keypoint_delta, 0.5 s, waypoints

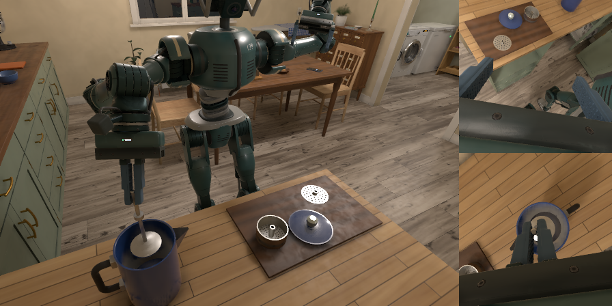R -167 340 345, 4 87 -50, -100 1 -7, 7. L 293 191 980, -27 67 -69, -95 -9 29, 110. Base. Camera 637, 2 57 82, 100 -3 0

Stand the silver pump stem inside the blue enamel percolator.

R496608497497500503511500502 L500501500 B500500500
